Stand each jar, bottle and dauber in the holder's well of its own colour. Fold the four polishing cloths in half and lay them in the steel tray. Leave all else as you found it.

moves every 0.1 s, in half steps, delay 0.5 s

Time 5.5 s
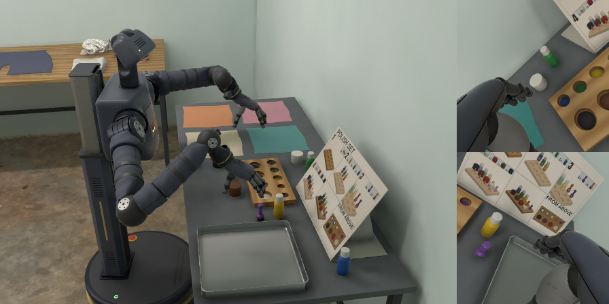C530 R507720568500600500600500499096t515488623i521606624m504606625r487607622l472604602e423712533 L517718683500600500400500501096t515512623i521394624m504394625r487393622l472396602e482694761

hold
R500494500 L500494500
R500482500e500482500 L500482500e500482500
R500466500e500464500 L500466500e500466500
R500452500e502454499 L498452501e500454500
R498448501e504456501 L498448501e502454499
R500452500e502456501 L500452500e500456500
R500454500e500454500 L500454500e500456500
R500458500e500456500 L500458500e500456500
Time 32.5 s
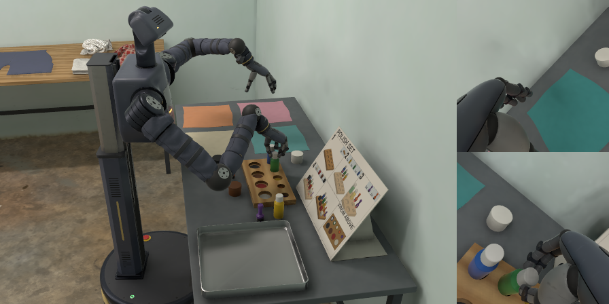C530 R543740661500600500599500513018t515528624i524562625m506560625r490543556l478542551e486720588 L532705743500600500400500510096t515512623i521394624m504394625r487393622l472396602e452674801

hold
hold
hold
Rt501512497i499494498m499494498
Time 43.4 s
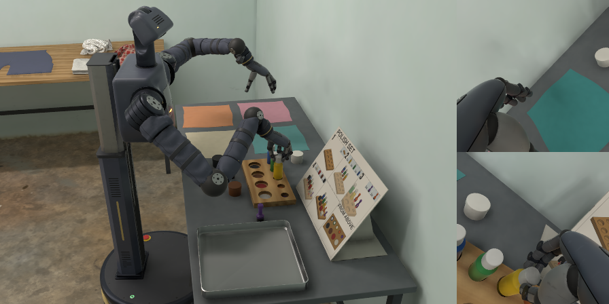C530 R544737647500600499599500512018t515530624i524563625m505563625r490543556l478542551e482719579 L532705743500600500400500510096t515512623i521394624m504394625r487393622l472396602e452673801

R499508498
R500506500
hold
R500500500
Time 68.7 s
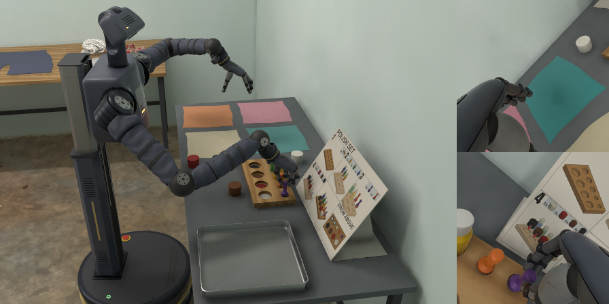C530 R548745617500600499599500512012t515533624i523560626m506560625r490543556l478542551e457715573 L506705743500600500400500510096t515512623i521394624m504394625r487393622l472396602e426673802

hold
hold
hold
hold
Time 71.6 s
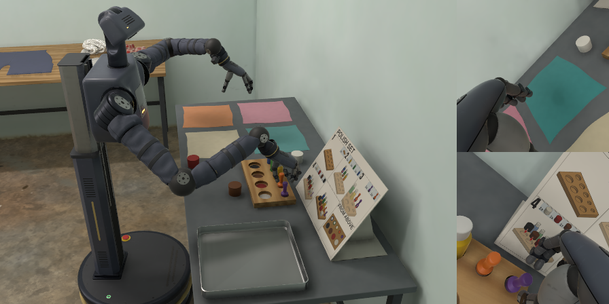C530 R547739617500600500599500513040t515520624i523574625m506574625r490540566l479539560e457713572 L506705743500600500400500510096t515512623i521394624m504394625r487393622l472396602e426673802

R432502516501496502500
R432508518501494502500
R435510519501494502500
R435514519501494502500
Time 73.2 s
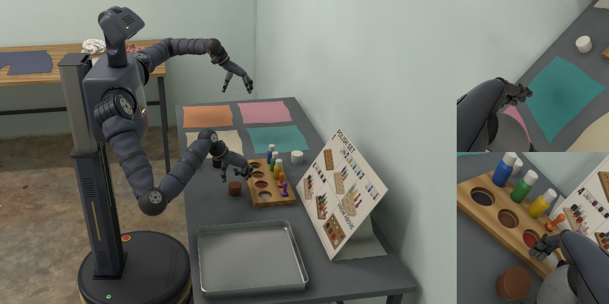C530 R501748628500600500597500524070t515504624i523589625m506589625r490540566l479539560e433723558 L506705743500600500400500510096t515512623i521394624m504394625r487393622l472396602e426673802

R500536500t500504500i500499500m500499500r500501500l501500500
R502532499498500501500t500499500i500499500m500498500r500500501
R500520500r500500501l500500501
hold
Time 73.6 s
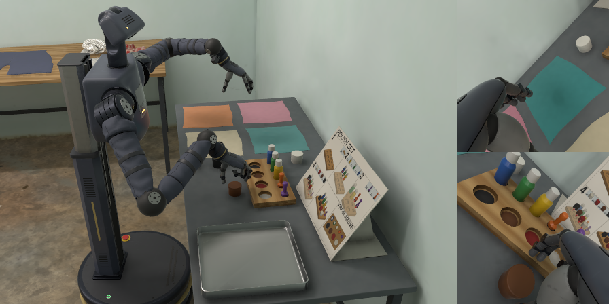C530 R501749628500600500597500525069t515505624i523589625m506589625r490540566l479539560e433723558 L506705743500600500400500510096t515512623i521394624m504394625r487393622l472396602e426673802

hold
hold
Rt500506500i500495500m500495500
hold
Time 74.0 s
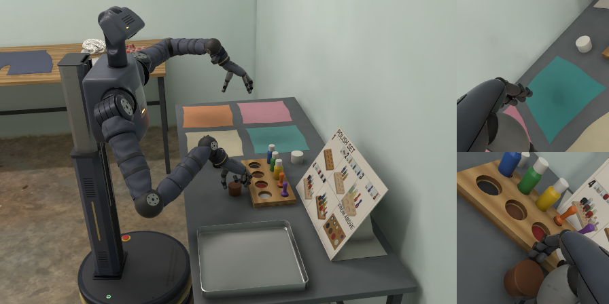C530 R501756628500600500597501525064t515508624i523587625m506587625r490540566l479539560e431725559 L506705743500600500400500510096t515512623i521394624m504394625r487393622l472396602e426673802

Ri500495500m500495500
Rt500504500i500495500m500495500
Rt500504500i500495500m501495500
Rt500504500i500495500m501495500
Rt500499500i500495500m500495500
Rt500502500i500499500m500499500
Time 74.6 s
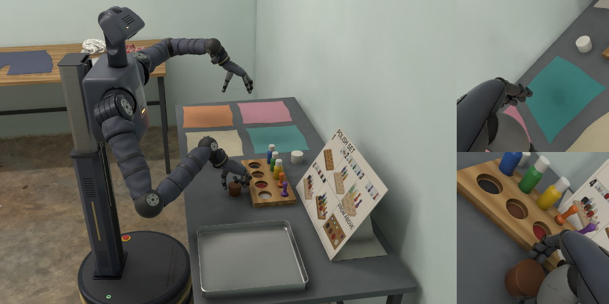C530 R501756628500600500597500525056t515512624i523583625m506582625r490540566l478539560e431725559 L506705743500600500400500510096t515512623i521394624m504394625r487393622l472396602e426673802

Rt501510499i500497500m500497499r500500498l501500498
Rt501518497i500495499m500495498r500500497l501500497
Rt501518497i499493499m500493498r500500497
Rt501518497i499490498m499490498r500500497l501500497
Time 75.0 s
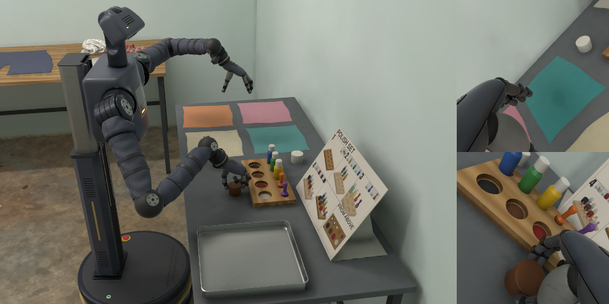C530 R501756628500600500597500525048t515514624i523577626m507577626r490540566l478539560e431725559 L506705743500600500400500510096t515512623i521394624m504394625r487393622l472396602e426673802

Rr500500497
Rr500500497l500500498
Rm500491498r500500497l500500498
hold
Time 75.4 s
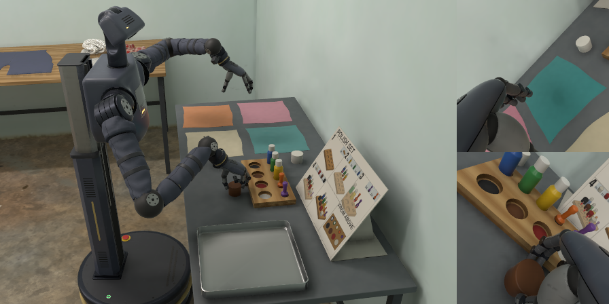C530 R501756628500600500597500525046t515517624i524577625m507577625r490540563l479539557e431725559 L506705743500600500400500510096t515512623i521394624m504394625r487393622l472396602e426673802

Rr500501497l500501498
R500494500
R500484500
R502468501t501518497i499491499r499501499l500501498
R503454503502502499500
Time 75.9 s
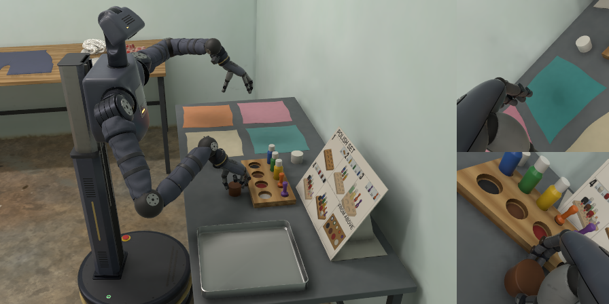C530 R501756628500600500597500525045t515516624i524576625m506576625r490540560l479539554e431725559 L506705743500600500400500510096t515512623i521394624m504394625r487393622l472396602e426673802

R512450515502504499500
R526458528500508500500r500501499l500501499
R537468540500512500500
R543478547500512500500
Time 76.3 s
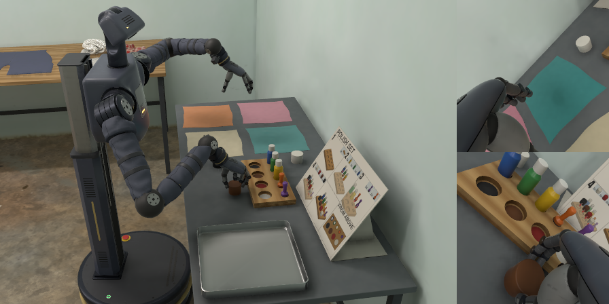C530 R501752628500600500597500525045t515516624i524576625m506576625r490541557l479540552e432724559 L506705743500600500400500510096t515512623i521394624m504394625r487393622l472396602e426673802

R546488548500512500500
R548494547500514500500
R546500548500514500500
R548504547500514500500
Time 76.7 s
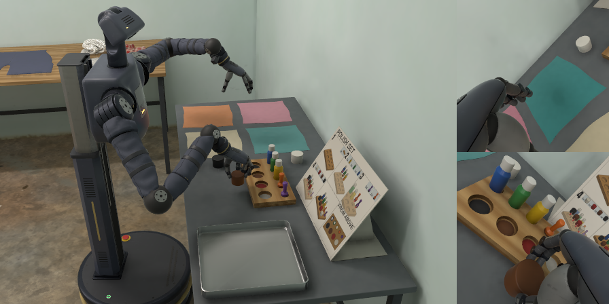C530 R506743634500600501598500519045t515516624i523576625m506576625r490542556l478542551e441724565 L506705743500600500400500510096t515512623i521394624m504394625r487393622l472396602e426673802

R543510545499512498500
R536514536499508498500
R525518523499506498500
R516518512
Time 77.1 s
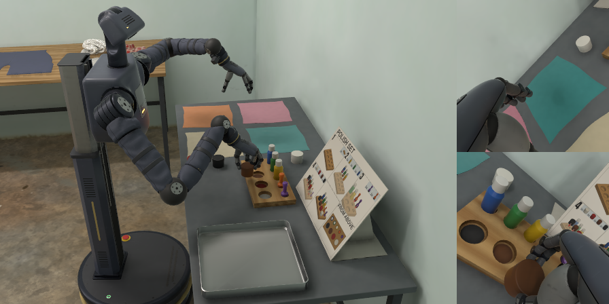C530 R516742644499600501600501510045t515516624i523576625m506576625r490542556l478542551e451725579 L506705743500600500400500510096t515512623i521394624m504394625r487393622l472396602e426673802

R507514504
R502506501
hold
hold
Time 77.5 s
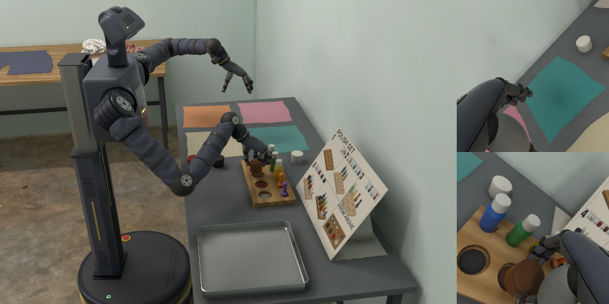C530 R524745652500600500600500503045t515516624i523576625m506576625r490542556l478542550e456725589 L506705743500600500400500510096t515512623i521394624m504394625r487393622l472396602e426673802

R498500501
R498502499
R498504499e501496496
R500506500e501498496
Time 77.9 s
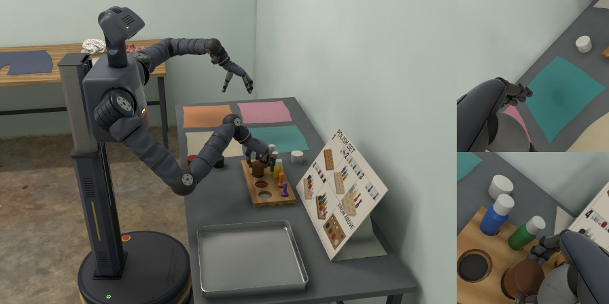C530 R525747653500600500600500502045t515516624i523576625m506576625r490542556l478542550e456725590 L506705743500600500400500510096t515512623i521394624m504394625r487393622l472396602e426673802

R500508500e499500498
R498510501
R500510500
R500510500
R500510500
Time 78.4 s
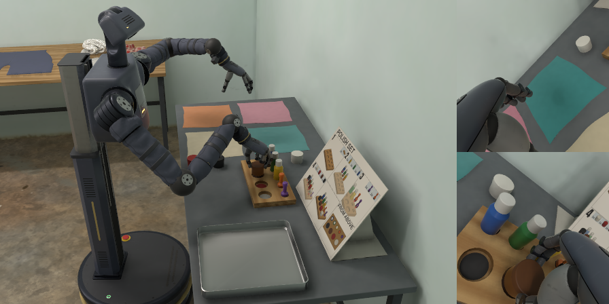C530 R525748653500600500600500502045t515516624i523576625m506576625r490542556l478542550e456725589 L506705743500600500400500510096t515512623i521394624m504394625r487393622l472396602e426673802

R500510500
R499510498
R498510499
R500508500
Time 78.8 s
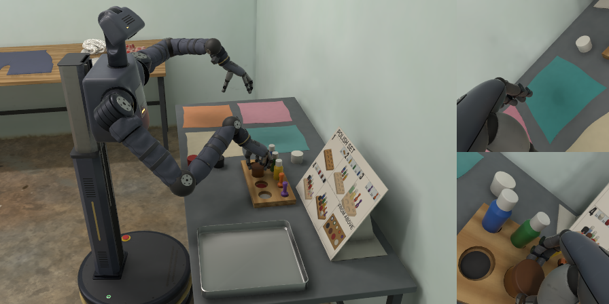C530 R525750653500600500600500502045t515516624i523576625m506576625r490542556l478542550e455726589 L506705743500600500400500510096t515512623i521394624m504394625r487393622l472396602e426673802

R500504500
hold
R500506500
hold
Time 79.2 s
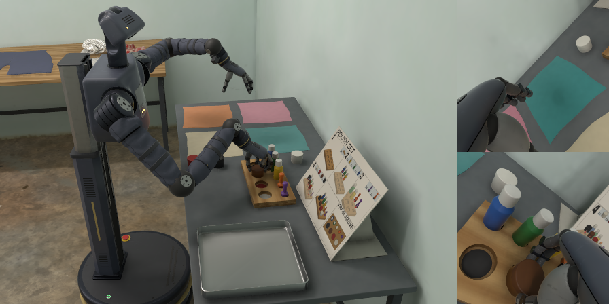C530 R525753653500600500600500502045t515516624i523576625m506576625r490542556l478542550e454727589 L506705743500600500400500510096t515512623i521394624m504394625r487393622l472396602e426673802

R500500500
hold
hold
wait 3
Rt500511499i499495499m500495499r500501500
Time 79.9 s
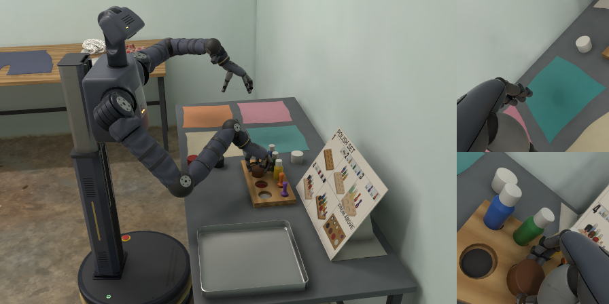C530 R525753653500600500600500502045t515516624i523576625m506576625r490542556l478542550e454727589 L506705743500600500400500510096t515512623i521394624m504394625r487393622l472396602e426673802

Rt500502500i500499500m500499500r500501500
Rt500499500i500501500m500501500r500499500
Rt500498500i500503500m500503500r500499500
Rt500497500i500504500m500504500
Rt500494500i500506500m500507500r500500501l500499501
Rt500495500r500498503l500499503
Rt500497500r500499506l501497504
Rl501498505
Rr500500503
Rr500500502
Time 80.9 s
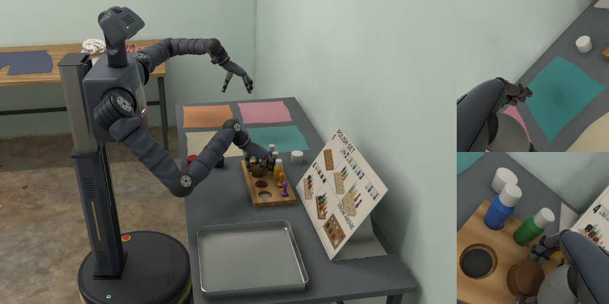C530 R525753653500600500600500502053t515513624i523580625m506580626r490542556l478542550e454727589 L506705743500600500400500510096t515512623i521394624m504394625r487393622l472396602e426673802

Rr500500502l500500502
Rr500500502
Rr500500502
Rr500500502l501500502
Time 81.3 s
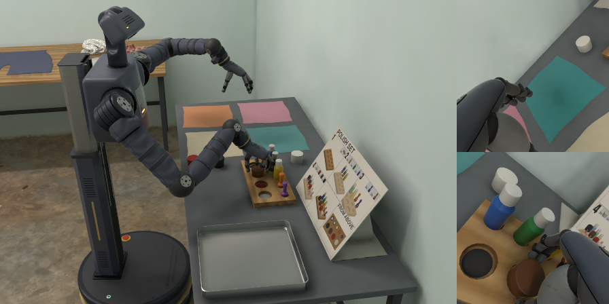C530 R525753653500600500600500502061t515509624i523584625m506584625r490541562l479539556e454727589 L506705743500600500400500510096t515512623i521394624m504394625r487393622l472396602e426673802

R498496501
R498484501
R496468501
R491456504500498500500
R478456512501492502500t500496500i500505500m500505500
R460466527501484502500
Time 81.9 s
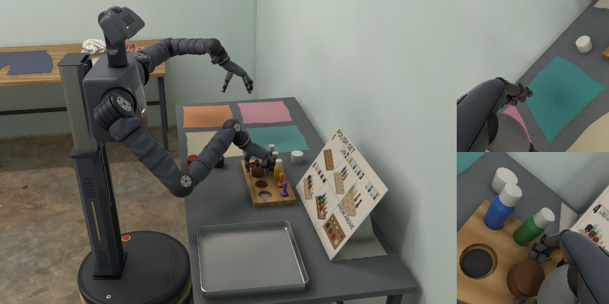C530 R525752653500600500600500502061t515509624i523584625m506584625r490540566l479539559e454727589 L506705743500600500400500510096t515512623i521394624m504394625r487393622l472396602e426673802

R444478538500476500500
R437488543500472500500
R437494543500472500500
R439498543500472500500
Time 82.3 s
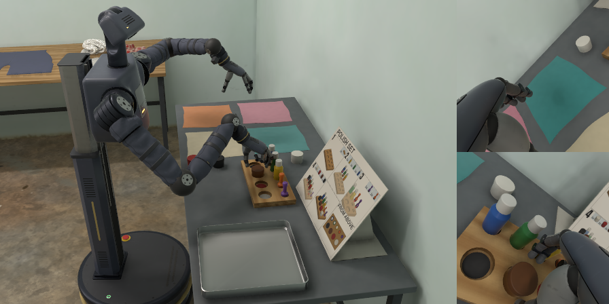C530 R522744654500600500600500505063t515508624i523585626m506586626r490540566l479539560e456725589 L506705743500600500400500510096t515512623i521394624m504394625r487393622l472396602e426673802

R439502545501470502500
R439504545501470502500e497504505
R439506545500470500500
R439510543500470500500
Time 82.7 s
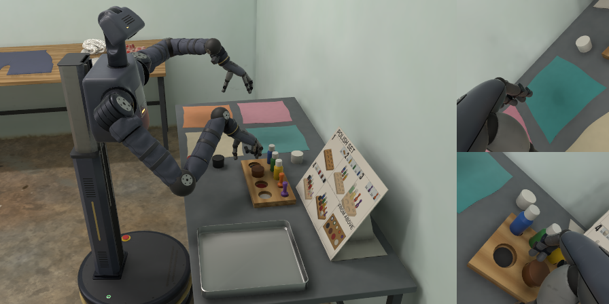C530 R510741663500600500597500523069t515505624i523589626m506589625r490541566l479539560e455726590 L506705743500600500400500510096t515512623i521394624m504394625r487393622l472396602e426673802

R442514540500472500500
R451520534500478500500
R463524524501486502500
R477522514501492502500
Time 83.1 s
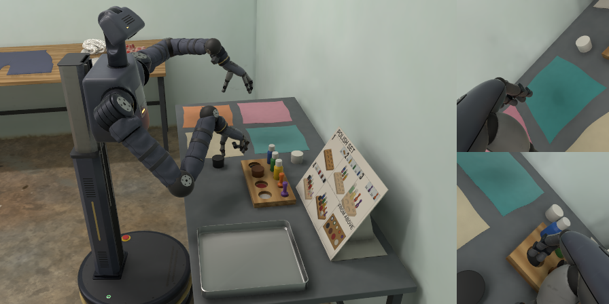C530 R497742672500600500590500544069t515505624i523589626m506589625r490541566l479539560e453728591 L506705743500600500400500510096t515512623i521394624m504394625r487393622l472396602e426673802

R486516508500494500500
hold
R498502501
hold
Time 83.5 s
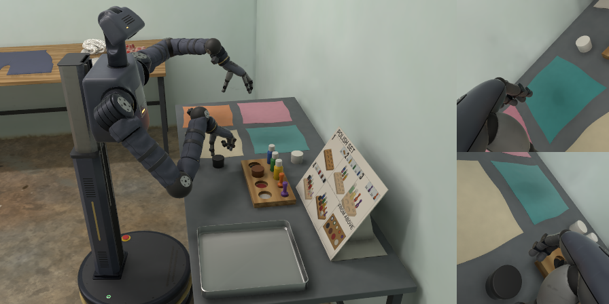C530 R486746679500600500581500558069t515505624i523589626m506589625r490541566l479539560e451730593 L506705743500600500400500510096t515512623i521394624m504394625r487393622l472396602e426673802

hold
R500516500t500502500m500499500
R502530499t501507500i500497500m500497500r500500499l500500499
R501534498t500502500i500498500r500499500l500501500
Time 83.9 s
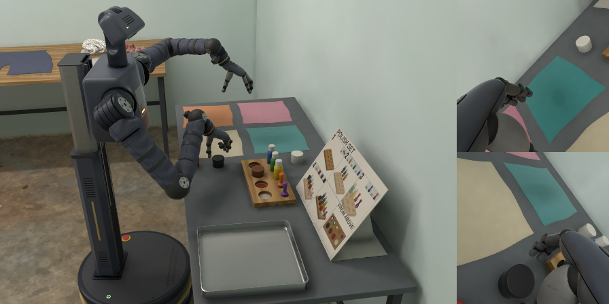C530 R484748680500600500580500560069t515505624i523589626m506589625r490541566l479539560e450731593 L506705743500600500400500510096t515512623i521394624m504394625r487393622l472396602e426673802

R499530498t500506500i500497500m500497500r500500499
R498520501t500498500i500499500m500499500r500500501l500500501
R500508500
hold
hold
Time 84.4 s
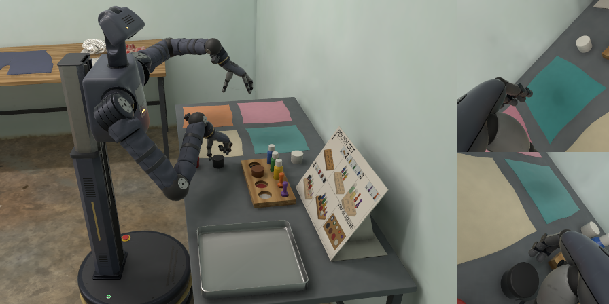C530 R485753680500600500580500560063t515509624i523587625m506587625r490540566l479539559e448733591 L506705743500600500400500510096t515512623i521394624m504394625r487393622l472396602e426673802

Rt500504500i500496500m500496500
Rt500505500i500495500m500495500
Rt500505500m500495500
Rt500504500i500495500m500495500
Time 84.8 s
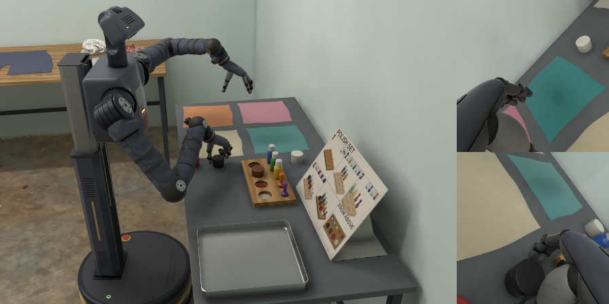C530 R484756680500600500580500560064t515508624i523586625m506586625r490540566l479539560e447733591 L506705743500600500400500510096t515512623i521394624m504394625r487393622l472396602e426673802

Rt500504500i500495500m500495500
Rt500504500i500495500m500495500
Rt500504500i501500500m500495500
Rt500501500i500499500m500499500
Rt500507499i500496499m500497499r500500498l500500499
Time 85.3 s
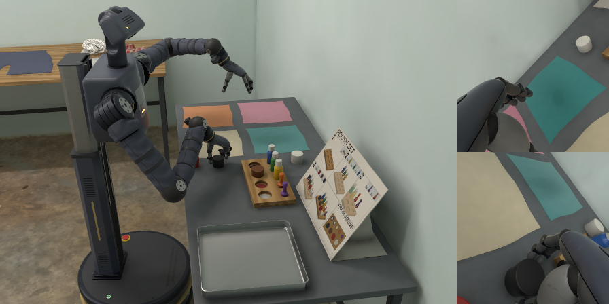C530 R484756680500600500580500560054t515512624i523581625m506581626r490540566l479539560e447733591 L506705743500600500400500510096t515512623i521394624m504394625r487393622l472396602e426673802

Rt501514498i499492499m500494498r500500497l501500497
Rt501518497i499491499m500491497
Rt501517497r500500497l501500497
Rt501518497i499491499m500490498r500500497l501500497
Rr500500497
Rr500500497l500500498
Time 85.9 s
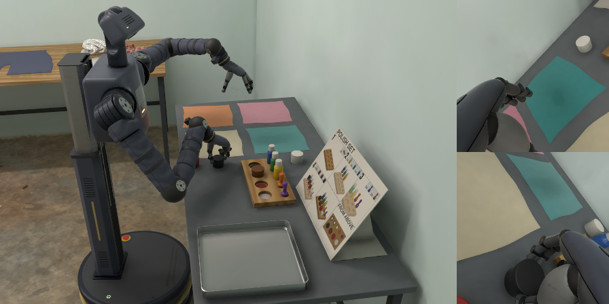C530 R484756680500600500580500560047t515516624i524577625m506576626r490540565l479539559e447733591 L506705743500600500400500510096t515512623i521394624m504394625r487393622l472396602e426673802

Rr500500497l500500498
hold
R500498500r500501498l500501498
R500486500
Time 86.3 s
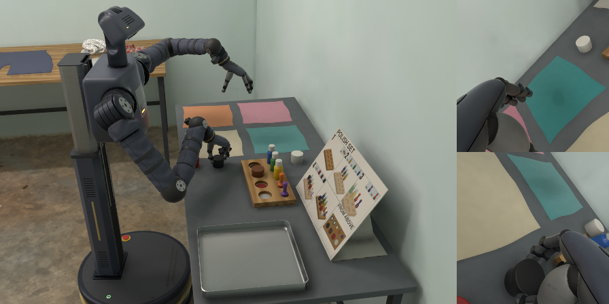C530 R484756680500600500580500560045t515516624i524576625m506576625r490540561l480539555e447733591 L506705743500600500400500510096t515512623i521394624m504394625r487393622l472396602e426673802

R500472500500502500500
R506456498502508499500r499501499l500501499
R514448496502516499500
R529456492500524500500
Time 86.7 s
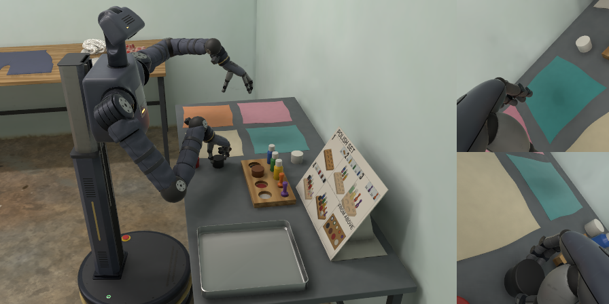C530 R484756680500600500580500560045t515516624i524576625m506575625r491540558l479539553e447733591 L506705743500600500400500510096t515512623i521394624m504394625r487393622l472396602e426673802

R543468489498530501500r500501499l500501499e525486523
R552480486498534501500e522486521
R556486485500534500500e518488522
R557490487500534500500
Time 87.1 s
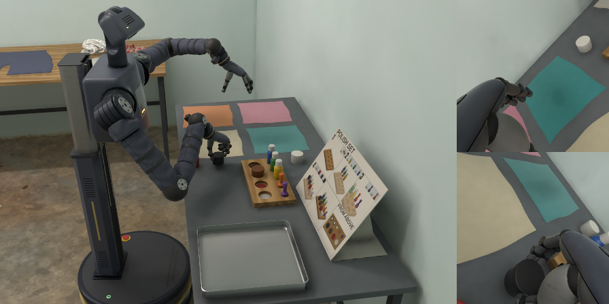C530 R485749680500600501582499557045t515516624i524576625m506575626r490541557l479541552e449732593 L506705743500600500400500510096t515512623i521394624m504394625r487393622l472396602e426673802

R556494485500534500500
R556498485500534500500
R554502484500534500500
R556504483499536498500
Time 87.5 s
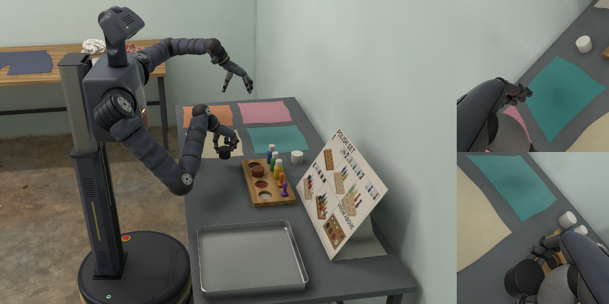C530 R495743677500600500593500537045t515516624i524576625m506575626r490542556l478542551e454729598 L506705743500600500400500510096t515512623i521394624m504394625r487393622l472396602e426673802

R558506483499534498500
R554510486500528500500
R546516488500520500500
R533520491499512498500
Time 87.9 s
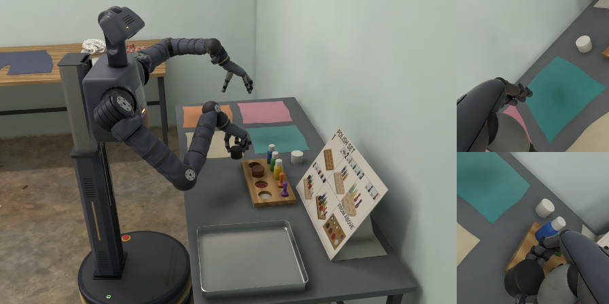C530 R507742675499600501599501513045t515516624i524576625m506575626r490542556l478542551e456728603 L506705743500600500400500510096t515512623i521394624m504394625r487393622l472396602e426673802

R519516493
R507510496
R502504499500500500500
hold
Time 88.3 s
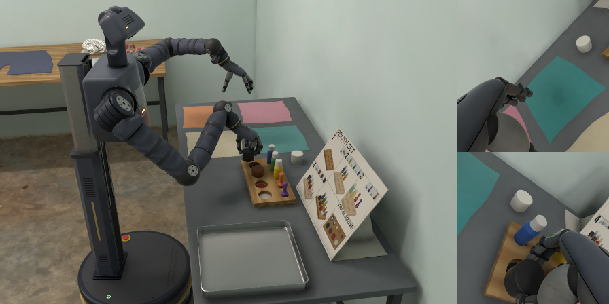C530 R519744671499600501599501490045t515516624i524576626m506575626r490542556l478542551e459726608 L506705743500600500400500510096t515512623i521394624m504394625r487393622l472396602e426673802

hold
hold
R500500500
R500502500
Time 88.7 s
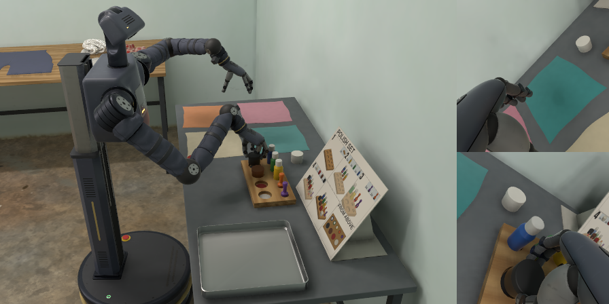C530 R522747670500600500599500486045t515516624i524576625m506575626r490542556l478542551e458726608 L506705743500600500400500510096t515512623i521394624m504394625r487393622l472396602e426673802

R500506500
R500510500
R500512500
R500510500
R500510500e501498496
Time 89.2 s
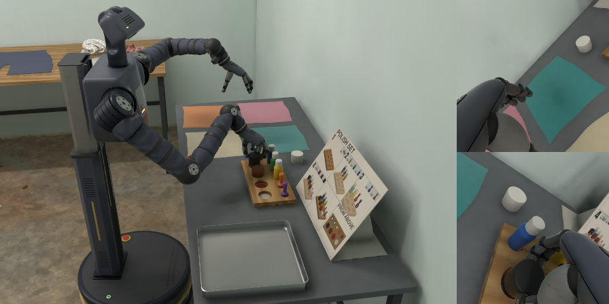C530 R523747670500600500599500486045t515516624i524576626m506575626r490542556l478542551e458726608 L506705743500600500400500510096t515512623i521394624m504394625r487393622l472396602e426673802

R500510500
R500510500
R499510498
R499508498
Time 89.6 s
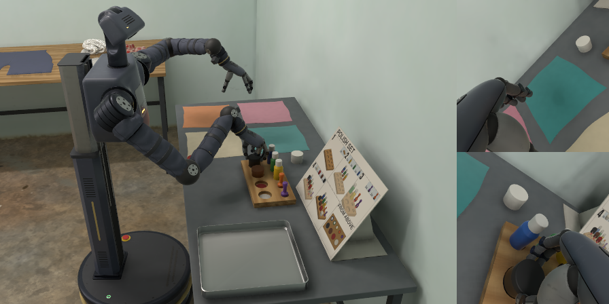C530 R523750671500600500599500486045t515516624i524576625m506575626r490542556l478542551e458727608 L506705743500600500400500510096t515512623i521394624m504394625r487393622l472396602e426673802

R500506500
R500504500
R500500500
hold
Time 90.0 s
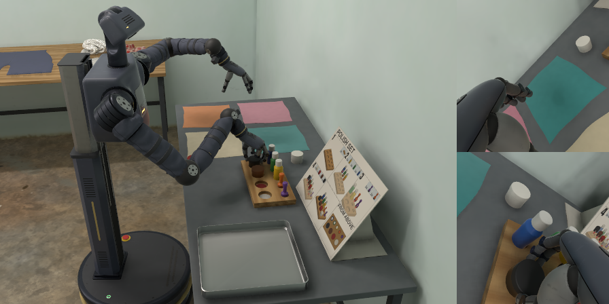C530 R523752671500600500599500486045t515516624i524576625m506575626r490542556l478542551e457727607 L506705743500600500400500510096t515512623i521394624m504394625r487393622l472396602e426673802

hold
hold
hold
hold
Rt501516498i499492499m500492498r500501500
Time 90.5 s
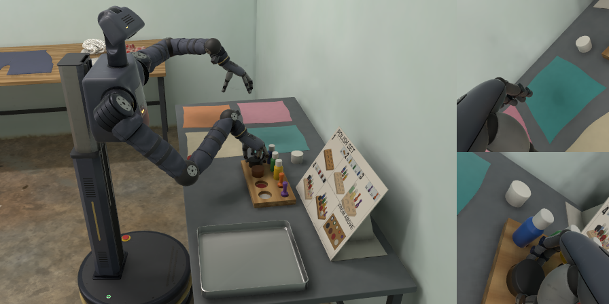C530 R523753670500600500599500486045t515516624i524576625m506575626r490542556l478542551e457727607 L506705743500600500400500510096t515512623i521394624m504394625r487393622l472396602e426673802

Rt500507499i500496499m500496499
Rt500499500i500501500m500501500r500499500
Rt500498500i500502500m500502500r500499500
Rt500497500i500503500m500503500
Rt500497500i500504500m500504500
Rt500495500i500506500m500507500r500499502l500499501
Rt500497500m500505500r500499506l500498505
Rr500499505l500498504
Rl500500504
Rr500500502l501499504
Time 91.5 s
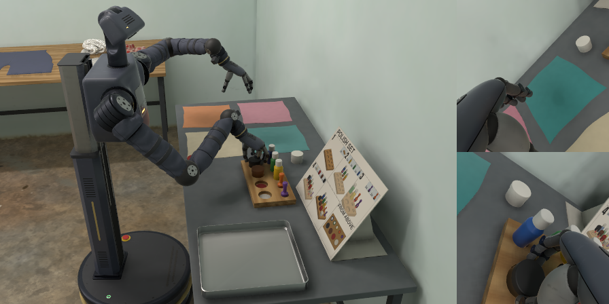C530 R523753671500600500599500486052t515513624i524579625m506579626r490542556l478542551e457727607 L506705743500600500400500510096t515512623i521394624m504394625r487393622l472396602e426673802

Rr500500502l501499504
Rr500500502
Rr500500502
Rr500500502l500500501
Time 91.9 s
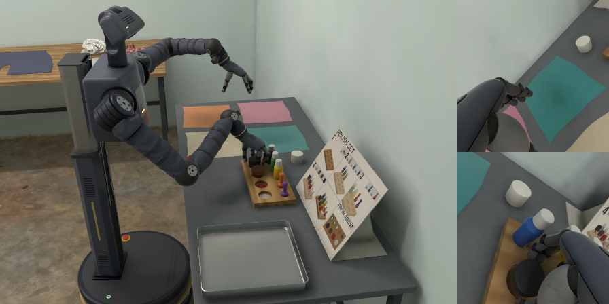C530 R523753671500600500599500486060t515510624i524584625m506584626r490540561l478540555e457727607 L506705743500600500400500510096t515512623i521394624m504394625r487393622l472396602e426673802

Rr500500502
R500488500
R498474501
R490460501500496500500
R476452502500490500500t500499500i500501500m500502500
R462458506498480499500t500495500i500505500m500506500
